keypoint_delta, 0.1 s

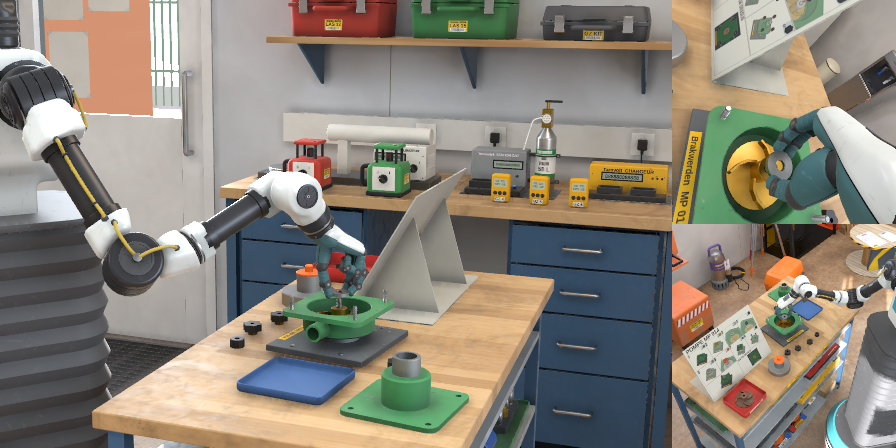R 10 505 1817, -1 100 -1, 83 1 56, 28, tips 16 26 124, 24 68 125, 7 69 125, -10 43 56, -22 42 51. Base. Camera 615, 0 20 98, 100 -1 0

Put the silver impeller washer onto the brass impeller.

R500512500514499509489499492t500512497i499495499m500493498r500500500l501499501 B500500500
